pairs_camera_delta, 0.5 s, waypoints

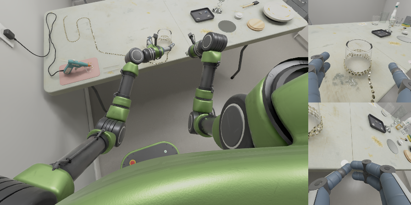R 235 -317 786, 20 -47 86, 79 -44 -43, 0, tips 0 -24 146, 12 -8 133, -12 -8 133. L 38 -338 778, 28 -68 68, 96 27 -12, 121, tips 0 69 146, 12 -69 147, -12 -69 147. Camera 674, 0 -41 -91

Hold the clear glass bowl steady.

R: position x=+2 y=+12 z=+14 rotation rx=+2.3 ry=+6.3 rz=-22.5 thumb thumb_x=+0 thumb_y=+0 thumb_z=-1 index index_x=+0 index_y=+0 index_z=-1 middle middle_x=+0 middle_y=+0 middle_z=-1 | L: position x=+7 y=-13 z=+19 thumb thumb_x=+0 thumb_y=+1 thumb_z=+0 index index_x=+0 index_y=+0 index_z=+0 middle middle_x=+0 middle_y=+0 middle_z=+0
